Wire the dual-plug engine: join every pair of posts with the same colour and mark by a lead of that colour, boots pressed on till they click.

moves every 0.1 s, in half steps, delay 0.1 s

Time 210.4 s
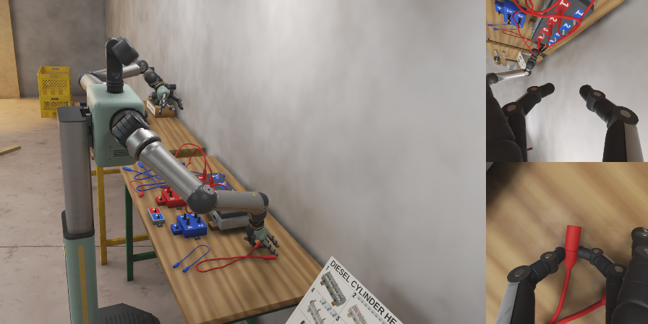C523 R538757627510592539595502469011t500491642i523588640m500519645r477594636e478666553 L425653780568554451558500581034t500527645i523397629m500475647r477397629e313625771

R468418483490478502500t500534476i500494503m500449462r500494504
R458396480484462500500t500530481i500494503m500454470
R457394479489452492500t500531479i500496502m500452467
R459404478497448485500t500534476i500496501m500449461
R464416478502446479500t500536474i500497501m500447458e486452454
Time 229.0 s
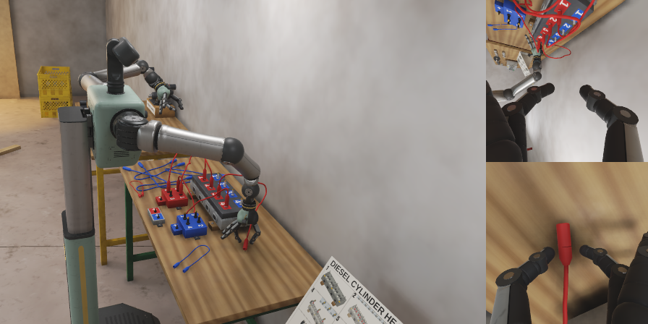C523 R526753631500599487401503516034t500474645i523599632m500525647r477602629e498635589 L425653780568554451558500581034t500527645i523397629m500475647r477397629e313626771

hold
Rt500502500i500503497m500498500
Rt500505500m500495500
hold
Rt500505500m500495500
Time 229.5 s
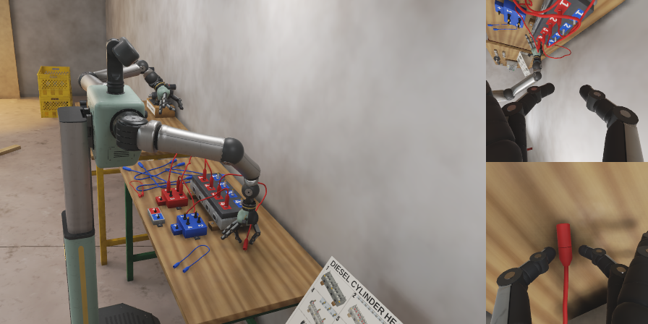C523 R526753631501599487401503516029t500476645i523599632m500523647r477602629e498635589 L425653780568554451558500581034t500527645i523397629m500475647r477397629e313626771

Rt500505500m500495500
Rt500505500m500495500
Rt500505500m500495500
Rt500505500m500495500
Rt500505500m500495500
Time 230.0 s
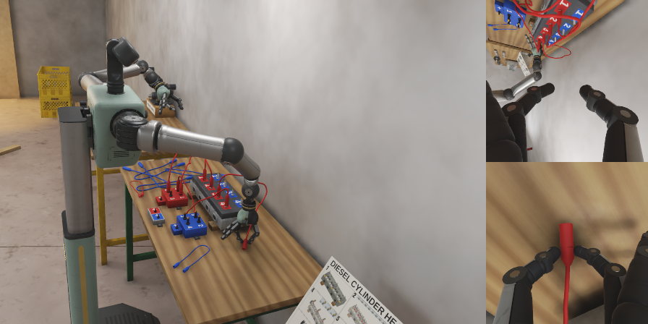C523 R526753631501599487401503516016t500482645i523599633m500516647r477602629e498635589 L425653780568554451558500581034t500527645i523397629m500475647r477397629e313626771

Rt500507497i500503497m500487495r500499501
Rt500523488i500501499m500464478r500496503
Rt500536475i500498502m500449456r500494505
Rt500539471i500496503m500447450r500494505
Rt500539472i500495504m500447450r500494505
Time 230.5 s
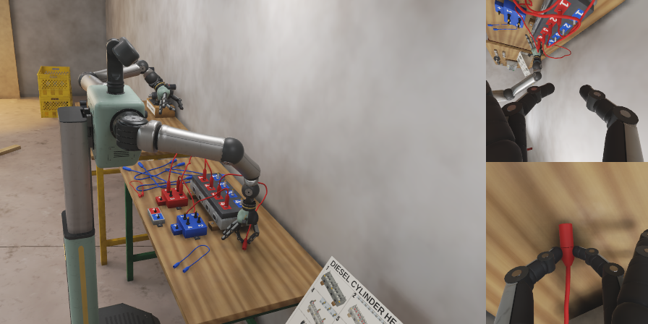C523 R526753631501599487401503516010t500486644i523596635m500514646r477598632e498635589 L425653780568554451558500581034t500527645i523397629m500475647r477397629e313626771

Rt500537474i500495504r500494505
Ri500494504m500446450r500493505
Ri500496503r500493504
R499496497r500493504
R496474498504498500500i500497502r500493504e501480489
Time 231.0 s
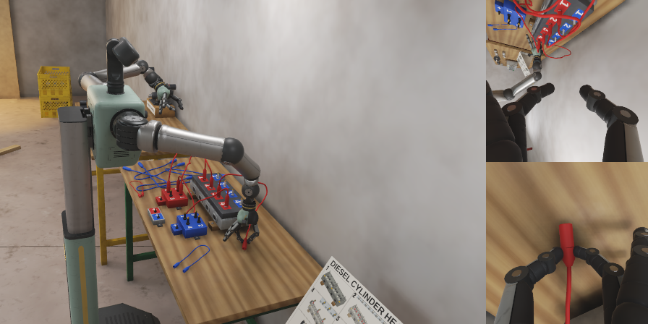C523 R526753631501599487401503516010t500487643i523590640m500514646r477589639e498635589 L425653780568554451558500581034t500527645i523397629m500475647r477397629e313626771

R493444496507496499500i500499500r500493504e502458471
R491412495510494498500r500493504
R486390497513494500500i500499500r500494503
R482378500517492502500i500496502r500495502
R480378499518492500500i500494503r500497501
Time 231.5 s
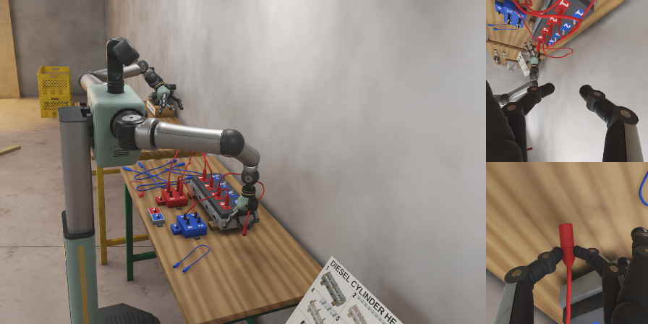C523 R523732631501600497401502512010t500487643i523587641m500514646r477580644e498624578 L425653780568554451558500581034t500527645i523397629m500475647r477397629e312625771

R477380501521492500500e473446427
R473382504522492501500i500495502e469454427
R469382506524494502500i500495502e464462427
R467386507527494501500e461472429
R462386512529492502500e459482428
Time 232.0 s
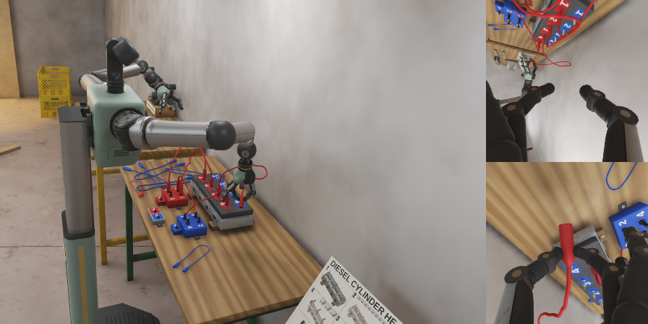C523 R516700633502598518400501505010t500487643i523579644m500514646r477577645e489610557 L425653780568554451558500581034t500527645i523397629m500475647r477397629e313625771

R455390517531492501500e458486439
R449396523531492501500e460492447
R444400533530492503500
R439408542528490503500
R432414550528488503500
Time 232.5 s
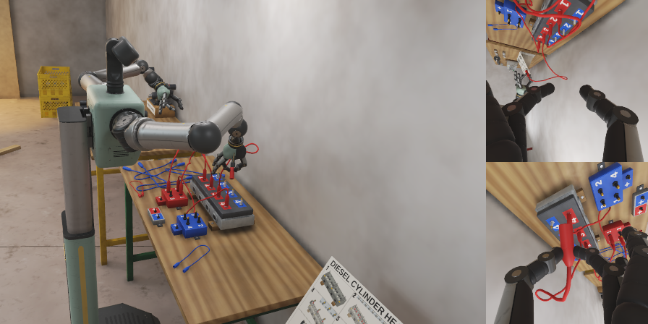C523 R503670641499589545400500498010t500487643i523578645m500514646r477577645e478607540 L425653780568554451558500581034t500527645i523397629m500475647r477397629e313625771

R429426557526486502500
R425434564526486502500
R420442569523486503500e505484512
R419450570520484504500
R419458575520486506500
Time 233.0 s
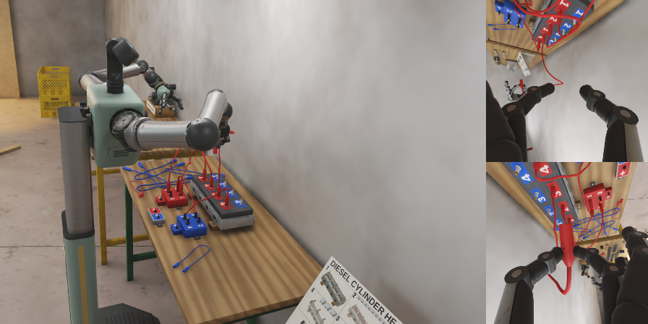C523 R482651659491577563401501485010t500487643i523578645m500514646r477577645e477604539 L425653780568554451558500581034t500527645i523397629m500475647r477397629e313625771

R419468579518488505500
R418476581516488504500e532478560
R417484583514490503500e532472572
R418492585510492503500
R417502587506492501500
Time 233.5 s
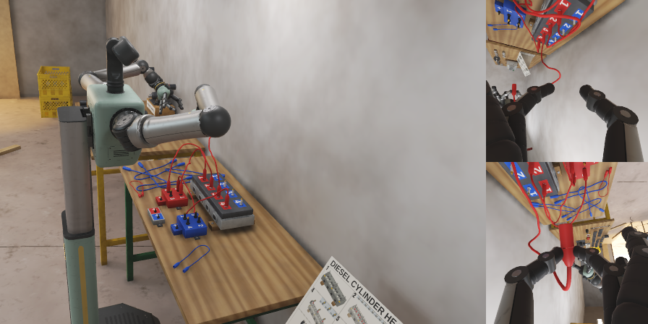C523 R460644682481568571403500474010t500487643i523578645m500514646r477577645e484598553 L425653780568554451558500581034t500527645i523397629m500475647r477397629e313625771

R419514588504494500500
R423526586e523482626
R426542579504500502500e517494625
R431558570506502501500e514514618
R443580551511508501500e514542605
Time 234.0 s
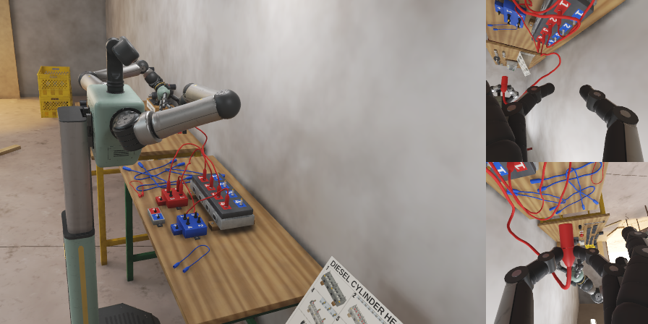C523 R439652707478566572404499471010t500487643i523578645m500514646r477577645e492592587 L425653780568554451558500581034t500527645i523397629m500475647r477397629e313625771

R456600531512512504500e518570585
R472614510512516502500e524598558
R487618495514518503500e523628528
R493620487515518501500t500536476m500446449e520656504
R495618488515520501500e508674484
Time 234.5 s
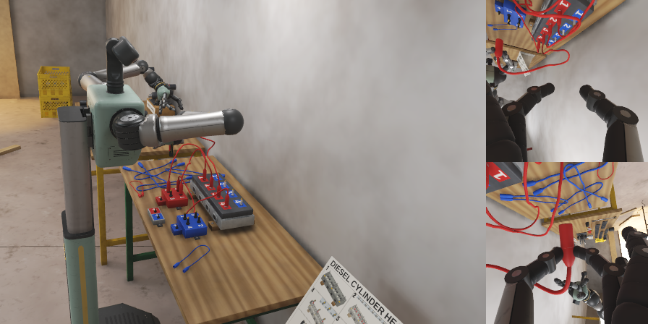C523 R430681714486557581401499484010t500487643i523578645m500514646r477577645e497614607 L425653780568554451558500581034t500527645i523397629m500475647r477397629e313625771

R497616489515520501500e488682467
R498616490515520501500e470678459
R500616491515520501500e452664467
R502614492514520499500e439646479
R502594492513518498500e437620478
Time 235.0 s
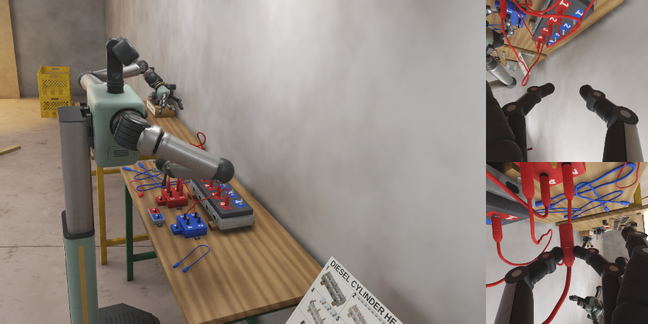C523 R431714712501546589400498502010t500487643i523578645m500514646r477577645e492660600 L425653780568554451558500581034t500527645i523397629m500475647r477397629e313625771

R501562494511514497500e445588475
R503534495e465550481
R502510496
hold
hold
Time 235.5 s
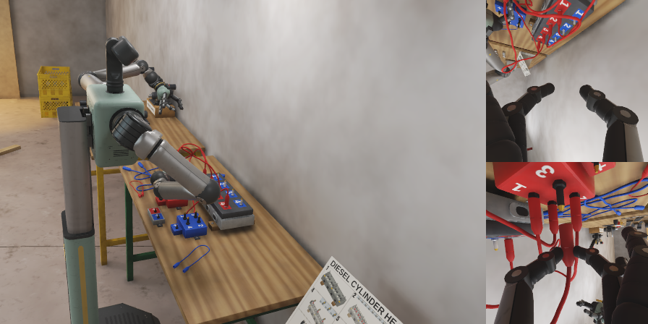C523 R431726710509541591401500510010t500487643i523578645m500514646r477577645e480680595 L425653780568554451558500581034t500527645i523397629m500475647r477397629e313625771

hold
hold
hold
R498498499
R498498499
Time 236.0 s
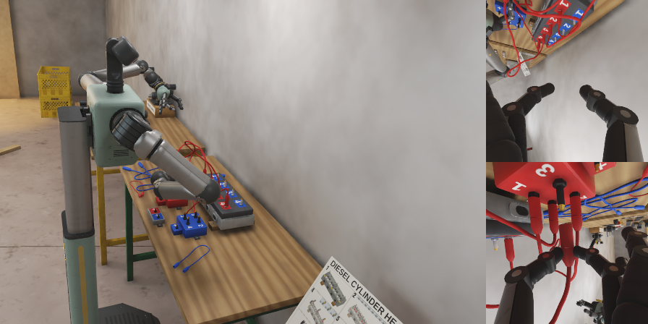C523 R431726711509541591401500510010t500487643i523578645m500514646r477577645e480680595 L425653780568554451558500581034t500527645i523397629m500475647r477397629e313625771

hold
hold
hold
hold
hold
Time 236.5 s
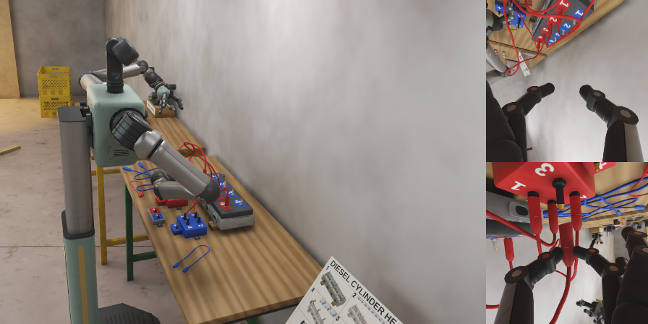C523 R431726711509541591401500510010t500487643i523578645m500514646r477577645e480680595 L425653780568554451558500581034t500527645i523397629m500475647r477397629e313625771

hold
R499500497
R503510495497500501500
R506520492494500503500m500446448
R506522494
R502518496
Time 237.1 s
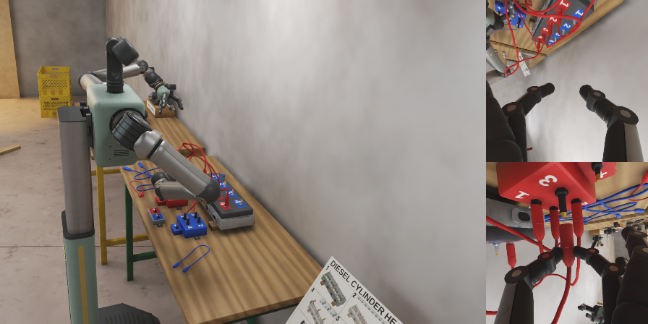C523 R432729710509544590401499510010t500487643i523578645m500514646r477577645e481679595 L425653780568554451558500581034t500527645i523397629m500475647r477397629e313625771

R497516496
R497514496
R497508496
hold
hold
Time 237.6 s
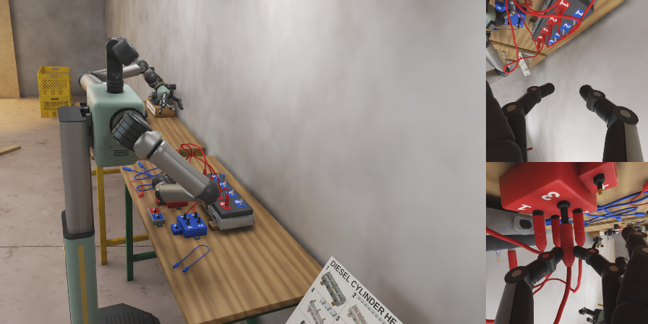C523 R432732710509544590401499510010t500487643i523578645m500514646r477577645e480681594 L425653780568554451558500581034t500527645i523397629m500475647r477397629e313625771

hold
hold
hold
R497500496
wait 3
R500510496
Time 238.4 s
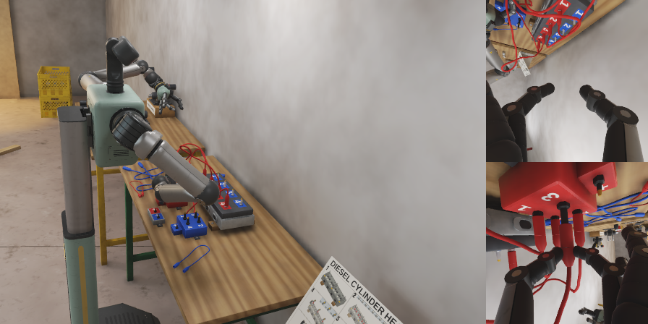C523 R432733710509544590401499510010t500487643i523578645m500514646r477577645e480681594 L425653780568554451558500581034t500527645i523397629m500475647r477397629e313625771

R500520496
R497524496
R498528495e495506509
R499528497
R498534495
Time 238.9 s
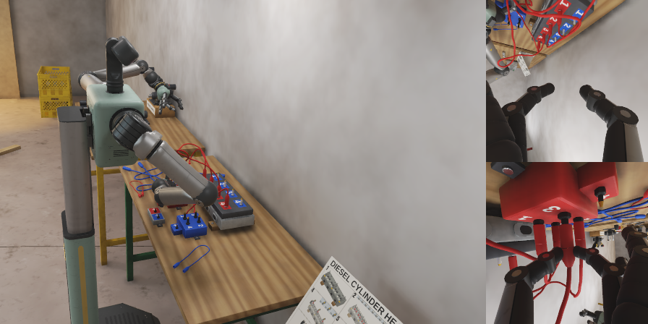C523 R432736710509542590401498510010t500487643i523578645m500514646r477577645e478682595 L425653780568554451558500581034t500527645i523397629m500475647r477397629e313625771

Rt500537473m500446451
hold
R498514495
R497510494
hold
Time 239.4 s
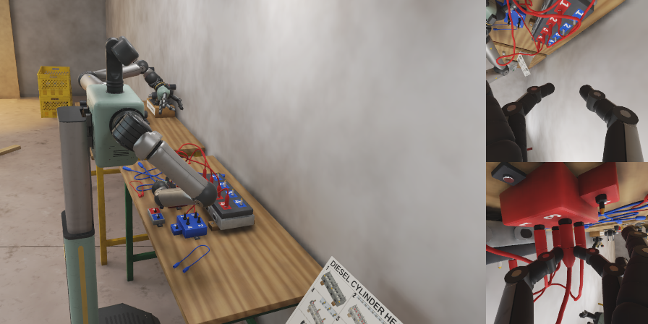C523 R432738710509543590401498510010t500487643i523578645m500514646r477577645e478683595 L425653780568554451558500581034t500527645i523397629m500475647r477397629e313625771

hold
hold
hold
R497508494 L492478498503500504500
R497506494t500529482m500454467 L481470501507498508500
R497504494t500511495m500481492 L459512510514496516500
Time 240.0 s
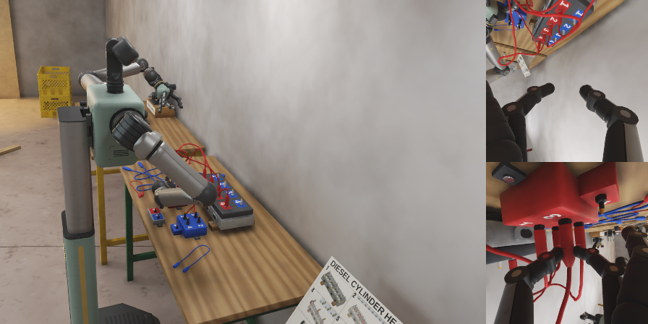C523 R432738710509543590401498510010t500487643i523578645m500514646r477577645e478683595 L424650780568556452558500581034t500527645i523397629m500475647r477397629e313625771

R498502490t500499500m500499500 L435566515520492522500
R496492473498498499500m500501500 L425590517523490526500
R496476448496496498500e505494444 L425596517523488528500
R503452422496492500500t500498500i500503499m500502500r500503499e518470415 L430594517525488529500e471480473
R513438403494486499500t500493501i500512494m500506500r500513493e526442392 L431592515526486532500e476478476
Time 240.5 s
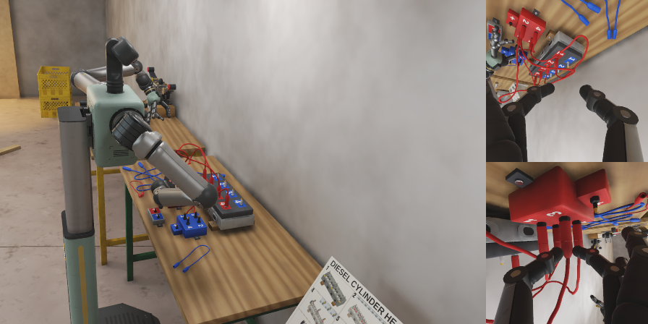C523 R431735703507545589400499508012t500486643i523578645m500515646r477577645e479682589 L407671786556577470551496586034t500527645i523397629m500475647r477397629e306622765

R525432398494480499500t500488501i500514492m500509500r500514492e531412378 L432594518527486535500e484482483
R533436400491476500500t500490501i500514492m500508500r500516490 L431596520526488536500e497486494
R541440402489476499500t500493501i500513491r500512492e513374378 L430596521528492537500e504488500
R547446403487476500500t500496501i500511492r500509493e487378375 L430594521528496540500e511490508
R553450401485478499500r500507494 L427594518529498543500e519492519
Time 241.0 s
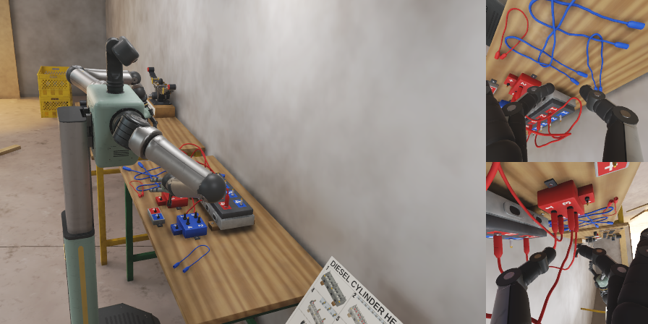C523 R440718676491553585401500489031t500475644i523597634m500524646r477596634e485657557 L387698792529596496545490589034t500527645i523397629m500475647r477397629e302618761

R558454400483480498500r500505496 L428594516531500544500e534498530
R562458401482480495500i500503497 L432594518527500546500e552506543
R563460402482482495500 L432594516526500550500e570520556
R567462404482484495500 L437590516522500552500e586544564
R568464403480484494500i500503497 L443588517518498555500
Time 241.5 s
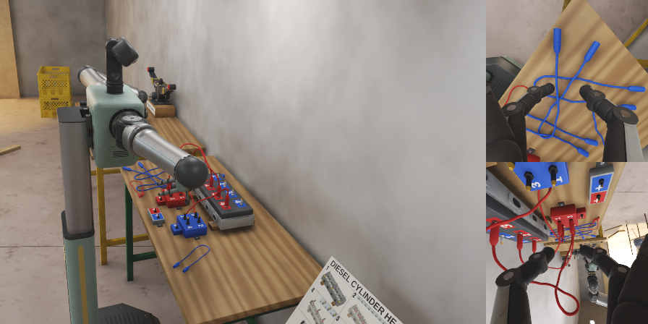C523 R455706649479565573404500472033t500474645i523600631m500525646r477602629e471632529 L367724798486597521550489586034t500527645i523397629m500475647r477397629e313618770

R566464402480484494500 L451592515517496552500
R563466400480486494500 L459598510515494544500
R562466397480486491500 L475580505510496528500
R561466394480486491500 L489556499
R557464392480488491500 L495528497
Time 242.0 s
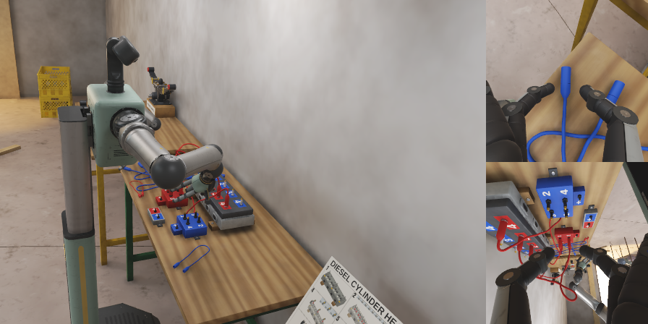C523 R472697622475578557409501459033t500474645i523600631m500525646r477602629e455627517 L356747802451582530550498587034t500527645i523397629m500475647r477397629e339636783

R552466398480488491500
R536476428486492492500
R522486459491496495500
R515492472495496497500
R512492477495496497500 L500500500
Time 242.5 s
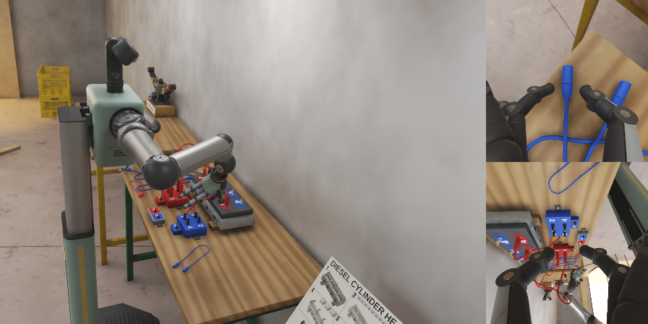C523 R482691602476586546412500452033t500474645i523600631m500525646r477602629e450627514 L355749802451582530550497587034t500527645i523397629m500475647r477397629e341638783

R510492476495498497500
R511492474495498497500
R510492473495498497500
R509492475495498497500
R510494478496498498500
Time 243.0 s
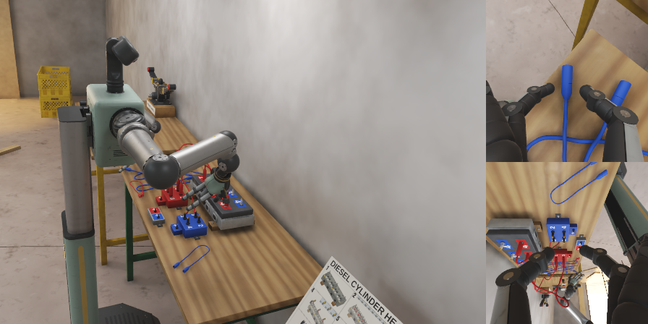C523 R485689596477588541413500450033t500474645i523600631m500525646r477602629e450626514 L356749802451582530550497587034t500527645i523397629m500475647r477397629e341638783

R507496483498498499500
R503496486498498499500
R502496488
R502496488498498499500e500492500
R502496488
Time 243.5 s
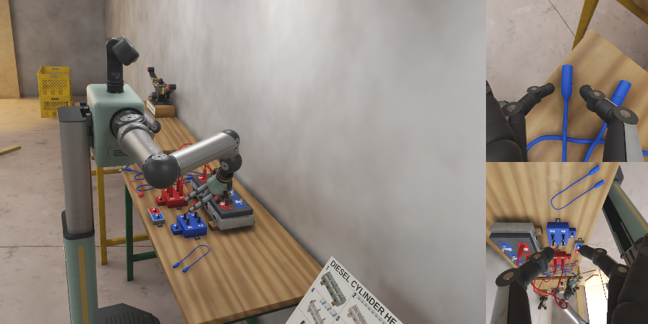C523 R487688591477589539414500449033t500474645i523600631m500525646r477602629e450626514 L356749802451582530550497587034t500527645i523397629m500475647r477397629e341638783

R503496486498500499500
R505496487496500498500e501488503
R505496487e499474502 Le501500503
R503496486498498499500e497474501
R504496484498498499500e499480502
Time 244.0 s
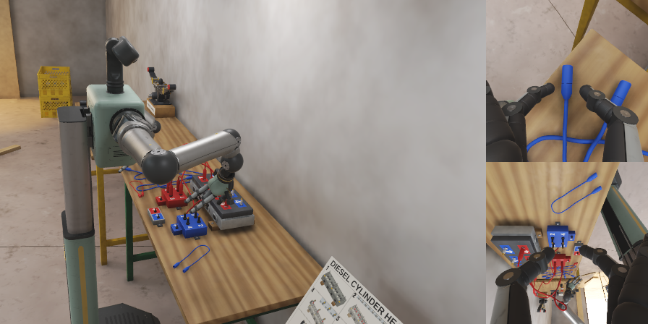C523 R488687588478590537414500448033t500474645i523600631m500525646r477602629e449622514 L356749802451582530550497587034t500527645i523397629m500475647r477397629e341638783

R504496484496498498500e500486500
R503496486e498490499
R502496488e498494499
R502496488498498499500e500492500
R503496486
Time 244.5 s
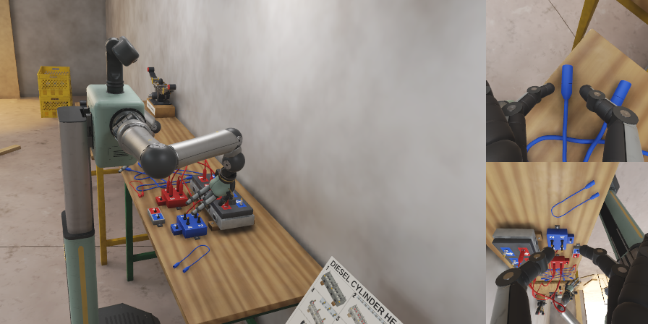C523 R490686584478591535415500447033t500474645i523600631m500525646r477602629e449618514 L356749802451582530550497587034t500527645i523397629m500475647r477397629e341638783

R503496486498500499500
R505494487497500496500
R514490457494496494500e491468500
R527482415490494493500e482420508
R535478392487492491500e476384519
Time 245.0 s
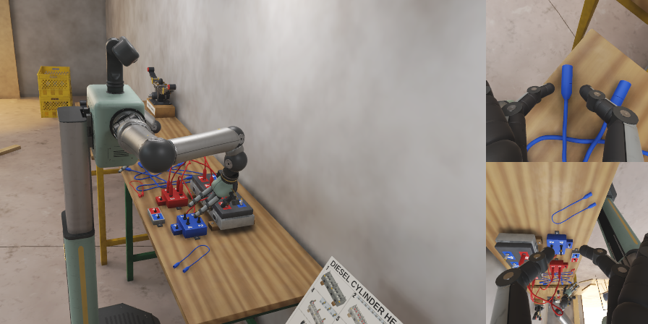C523 R493684576480593530417500445033t500474645i523600631m500525646r477602629e447614514 L356749802451582530550497587034t500527645i523397629m500475647r477397629e341638783

R535476387487492491500e479374534
R535474387487492491500e485388542
R533476388489494492500e493426535
R528482406490496493500
R518488432494496494500
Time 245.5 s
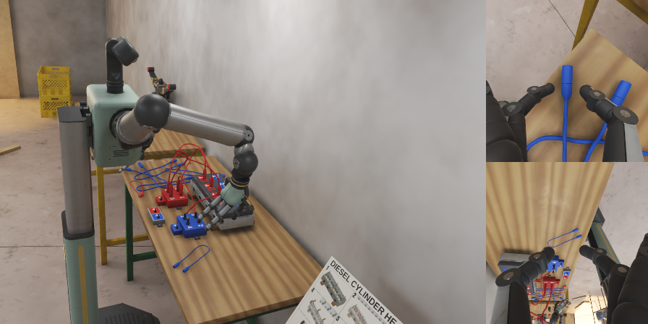C523 R503678546486597518421500439033t500474645i523600631m500525646r477602629e442585522 L356749802451582530550497587034t500527645i523397629m500475647r477397629e341638783

R506494463 L499498497
R499496486
R496498498498500499500
R497500501
hold
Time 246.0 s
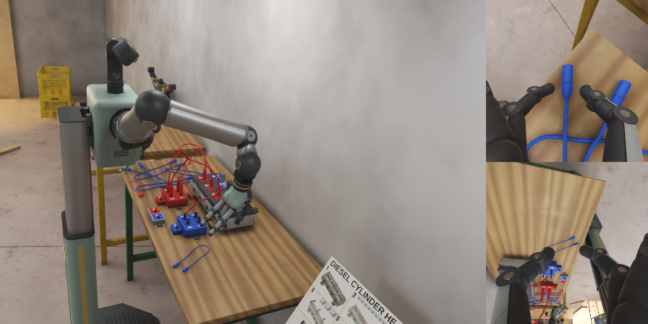C523 R505677539487598516422500438033t500474645i523600631m500525646r477602629e442583523 L356749802451582530550497587034t500527645i523397629m500475647r477397629e341638783

L497510501499498497500
L496524500497494494500
L496528500
L496524500
L497514501
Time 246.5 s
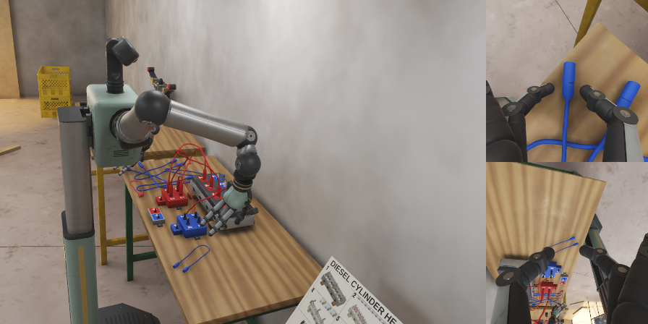C523 R505677539487598516422500438033t500474645i523600631m500525646r477602629e442583523 L355754802453584528547498588034t500527645i523397629m500475647r477397629e342639783

R498498499
hold
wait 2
L498502499500498500500
L498506499
L498508499
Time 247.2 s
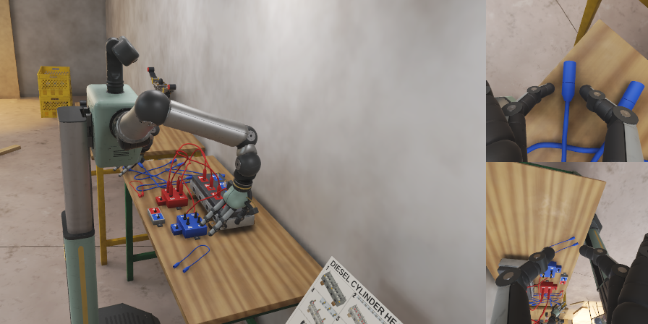C523 R505677539487598516422500438033t500474645i523600631m500525646r477602629e442583523 L355755802453584528547497588034t500527645i523397629m500475647r477397629e342640783

L498508499
L498508499
L498508499
L498498499
Lm500499501
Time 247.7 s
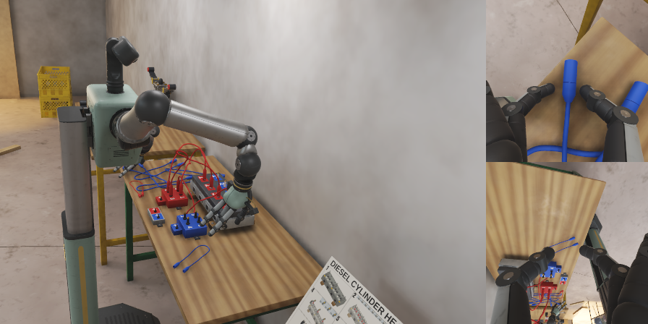C523 R505677539487598516422500438033t500474645i523600631m500525646r477602629e442583523 L355757802452583528547498588034t500527645i523397629m500476646r477397629e343641783

hold
hold
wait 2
L498502499
L498504499t500498500m500502500
Lt500495500m500505500
